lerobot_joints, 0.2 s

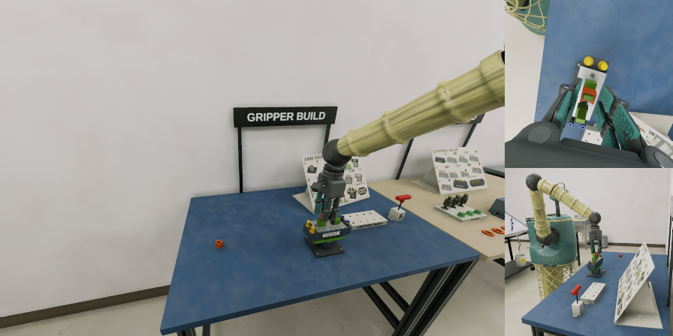R joints 160 24 10 115 -33 -54 103, 642 -287 167, -1 0 -100, 98 17 -1, 34. Torso joints 524. Base. Camera 144 -4 559, 92 -3 -39, -3 -100 0
{"j1.pos": 160.4, "j2.pos": 24.2, "j3.pos": 10.4, "j4.pos": 114.6, "j5.pos": -33.0, "j6.pos": -53.8, "j7.pos": 103.4, "grip.pos": 31, "t1.pos": 524.0, "forward.pos": 0.0, "left.pos": 0.0, "turn_left.pos": 0.0}

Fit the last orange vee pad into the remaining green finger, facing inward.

{"j1.pos": 161.0, "j2.pos": 23.6, "j3.pos": 13.4, "j4.pos": 113.3, "j5.pos": -32.0, "j6.pos": -56.7, "j7.pos": 101.5, "grip.pos": 56, "t1.pos": 523.7, "forward.pos": 0.1, "left.pos": 0.1, "turn_left.pos": 0.0}
